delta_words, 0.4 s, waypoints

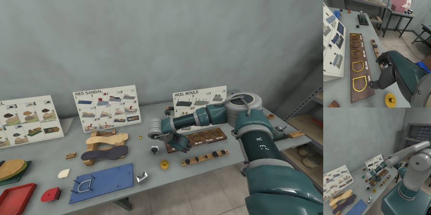R 103 551 332, 13 93 35, 93 0 -36, 67, tips 15 6 124, 21 87 126, 4 88 126, -12 88 122, -28 90 109. Base. Camera 670, 0 66 75, 100 0 0

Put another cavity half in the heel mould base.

R left 147 down 34 near 20 tipnear 1 ccw 18 tipleft 1 close 1t500500500i500500500m500499500r500500500l500499500 B500500500
